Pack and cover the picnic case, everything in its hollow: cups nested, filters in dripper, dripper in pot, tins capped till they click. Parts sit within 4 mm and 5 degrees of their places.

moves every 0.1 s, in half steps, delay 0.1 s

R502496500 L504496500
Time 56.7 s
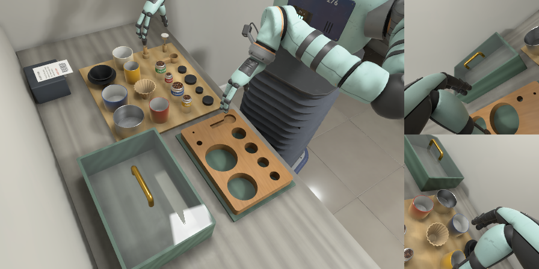C553 R471634449500600500434500425081t513490603i518589604m503590605e497567537 L530634379500600500566500575081t513510603i518411604m503411605e603595348

Rt500499500i500502500
Rt500493497i500508496m500505498 L502498502
Rt499487492i500515491m500512493 L502498502
Rt500483489i500518488m500514491
Rt499486489i500516488m500513490
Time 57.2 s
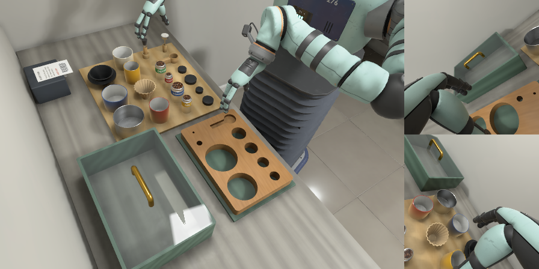C553 R470634449500600500434500425081t512478597i518600599m503599600e497567537 L530634379500600500566500575081t513510603i518411604m503411605e603595348

Rt499491492i500508493m500511491
Ri500505494
Rt501498498
hold
B501503495
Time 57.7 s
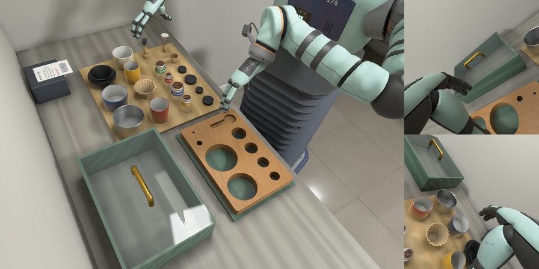C553 R470634449500600500434500425081t512469589i518610590m503610591e497567537 L530634379500600500566500575081t513510603i518411604m503411605e603595348

B505511481
R506496499 B510521463
B513529449
B515533442
B516534440
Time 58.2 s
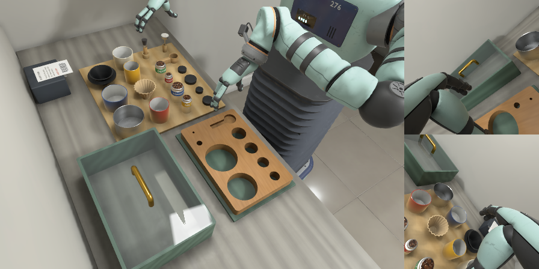C553 R475634457500600500424500435081t512469589i518610590m503610591e514568540 L524634378500600500576499565081t513510603i518411604m503411605e591595337

B515532443
B512526454
B508517469
B504507487
hold
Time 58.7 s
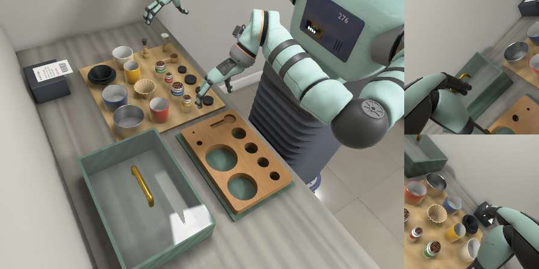C553 R480634464500600500415500447081t512469589i518610590m503610591e531567541 L516634379500600500585499553081t513510603i518411604m503411605e577595329

R501498506
hold
hold
hold
R501496496
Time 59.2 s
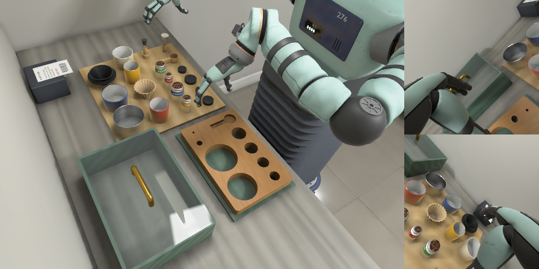C553 R480634464500600500415500447081t512469589i518610590m503610591e531567541 L516634380501600500585499553081t513510603i518411604m503411605e577595329

R495494491500496504500
R483490478503490508500
R469486461504486514500
R457480443504482520500
R447472426505478524500e433560462
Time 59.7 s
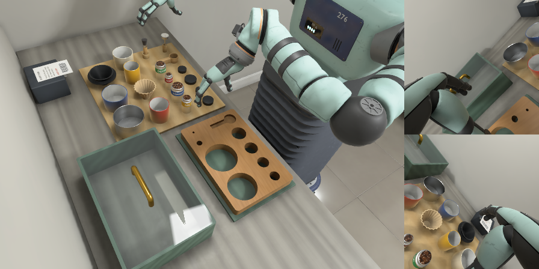C553 R472632456491600502422494438081t512469589i518610590m503610591e522574537 L516634380501600500585500553081t513510603i518411604m503411605e577595329

R443466414501478524500e430574454
R441464411497482527500e430588442 Le500500500
R439462413497486525500e435600431
R440466421494492521500e444608418
R441478433492498513500e459614414
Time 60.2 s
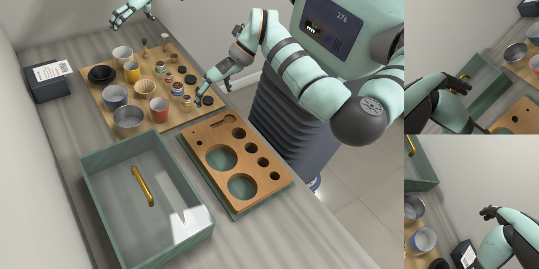C553 R454623432471596498435479427081t513469589i518610590m503610591e504598520 L516634380500600500585500553081t513510603i518411604m503411605e577595329

R444496450493504505500e475616408
R449520466496508497500e490616404
R461544479499510488500e504610405
R474566487500510482500e517598409
R487582494503508477500e526584418
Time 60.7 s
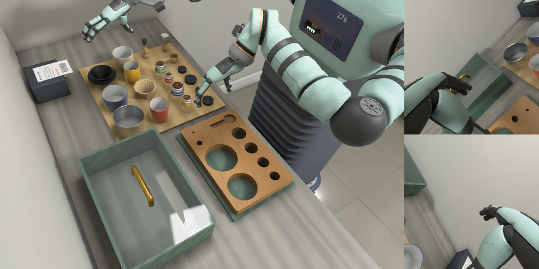C553 R441631423479598496429482432081t513469589i518610590m503610591e503627495 L516634380501600500585500553081t513510603i518411604m503411605e577595329

R501584496505506475500e529570428
R511580495505504477500e527556440
R516564496504500481500e523538455
R514544498504500485500e516524468
R510520499e508510481
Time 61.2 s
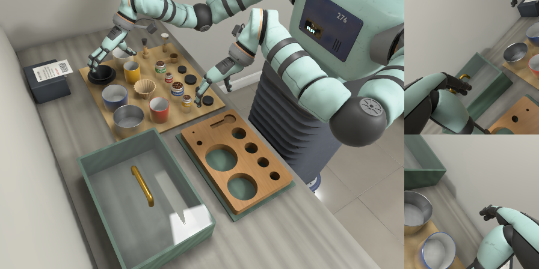C553 R443651422500600500426499433081t513469589i518610590m503610591e509641481 L516634380500600500585500553081t513510603i518411604m503411605e577595329

hold
R502496500
hold
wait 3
R506492499
hold
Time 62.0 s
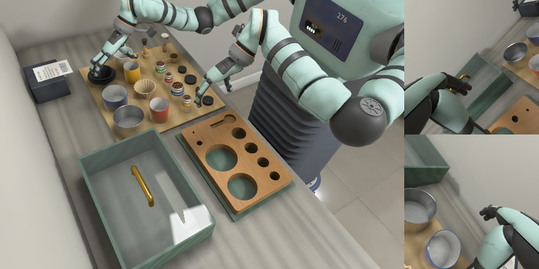C553 R444652422500600500426500433081t513469589i518610590m503610591e510641481 L516634380501600500585499553081t513510603i518411604m503411605e577595329

hold
R502498500i500498501 L506496497
R491512495t500506505i500493506m500494505 L515496478
R482530488t500510508i500488509m500489509 L527498456
R482550484t500511508i500488509m500488509 L542498432
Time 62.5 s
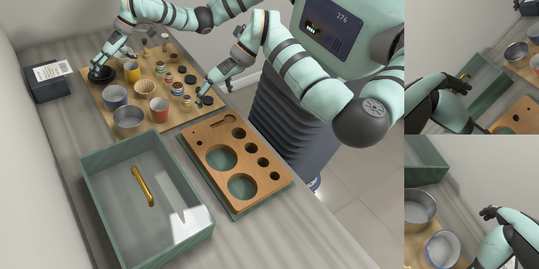C553 R442654421500600500426500433081t513471591i518607593m503608593e510641479 L518634377500600500585500553081t513510603i518411604m503411605e581595325

R484562486498500500500t500508506i500493505m500489508 L552498413e581516440
R491558493t500505503i500494503m500495503 L555496407e592516442
R500546498t500503502i500496502m500496502 L557496406e598512448
R502524500i500498501m500499500 L557498408
Rt500501500i500493503m500495502 L557498408
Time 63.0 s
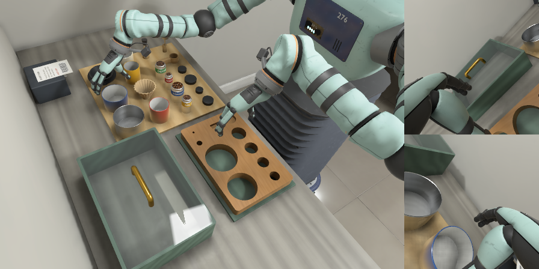C553 R439669419501600499426500433081t513482599i518595601m503595602e512643478 L532634352500600501585500553081t513510603i518411604m503411605e607598310

Rt500495497i500499500m500499500 L555496407
Rt500502501 L555498407
R502496502t500512504i500494502m500497501 L555498409
Rt500501501i500502500m500501500 L555496409
Rt500501500i500501500m500500501 L555496407
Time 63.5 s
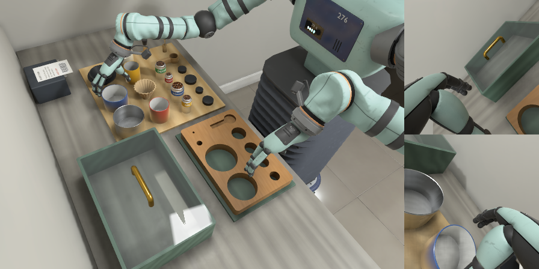C553 R439669419500600499426500433081t513487602i518590603m503592603e512643478 L548634326500600500585500553081t513510603i518411604m503411605e638593306

Rt500496498i500504498m500503499 L555498409
Rt500499500i500502499 L556498411
Rt500499500 L552498413
L542496430
L530496452
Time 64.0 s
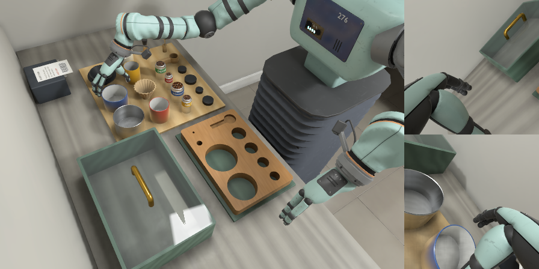C553 R439669419500600499426500433081t513484601i518594601m503595602e512643478 L562634301500600501585500553081t513510603i518411604m503411605e657582311

L517496476
hold
hold
hold
hold
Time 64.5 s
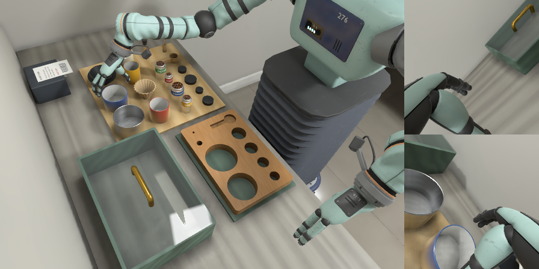C553 R439669419500600499426500433081t513484601i518594601m503595602e512643478 L565634296500600500585500553081t513510603i518411604m503411605e659581312

hold
R500498504 L500496504
hold
L502496504
hold
hold
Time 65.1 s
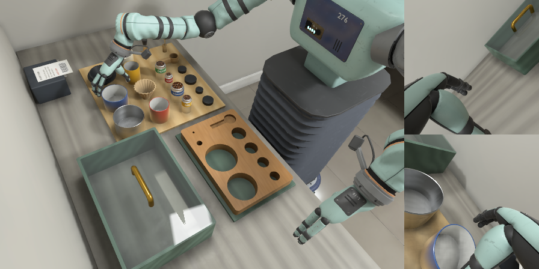C553 R439670419500600499426500433081t513484601i518594601m503595602e512643478 L565634297500600500585500553081t513510603i518411604m503411605e659581312

R502514502
R502530502502500500500t500503502i500497502m500497502
R502530502t500505503i500495503m500495503 L500496502
R502524502t500506503i500494503
R502512502t500507502i500494502m500495501
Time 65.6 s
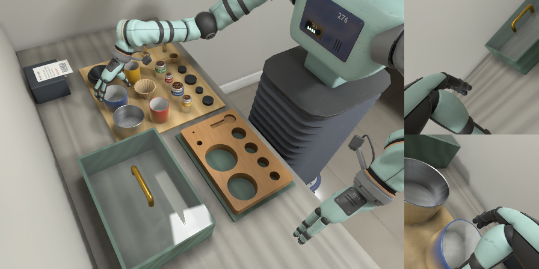C553 R439676419500600500426501433081t513488603i518590604m503591605e513645478 L565633297500600500585500553081t513510603i518411604m503411605e659581312

Ri500495502m500494501
Rt500506501i500501500m500495500
Rt500501500m500494500
Rt500501501m499500500
Rt500510503i500493502m500497500
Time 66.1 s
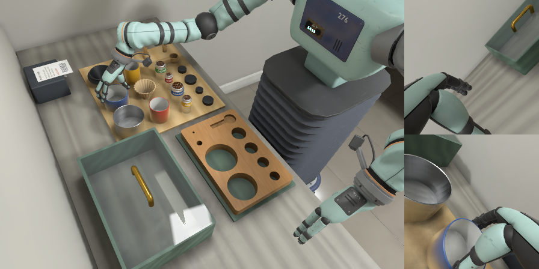C553 R439677419500600500426501433081t513490603i518589604m503586605e513645478 L565633297500600500585500553081t513510603i518411604m503411605e659581312

Rt500521504i500487503m500494501
Rt501528504i500483504m501491501
Ri499485503
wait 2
R500476502
R502450502
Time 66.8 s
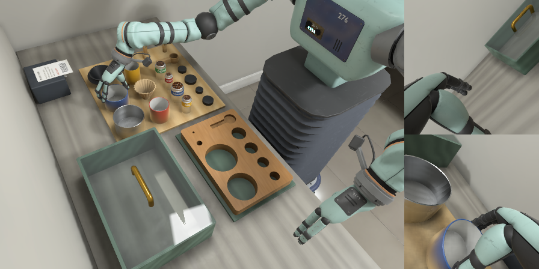C553 R439676419500600500426500433080t513493604i518586605m503584606e513645478 L565633296500600500585500553081t513510603i518411604m503411605e659581312

R510432497
R519426488t500514499i500495500m500494499
R537428473500498500500t500508498i500497500
R554438461500494500500t499480497i501514497
R543462471t499482498i501515497m500495500
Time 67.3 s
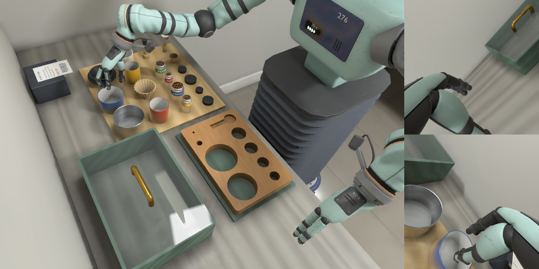C553 R445658414500600500426500432035t513522606i517565609m504574605e511643476 L565633297500600500585500553081t513510603i518411604m503411605e659581312

R519486488t500491498i501511497m500495500
Rt500497498i501509497m500495500
Rt500502499m500495500
Rt500505500i500501499m500495500
Ri500496500m500495500
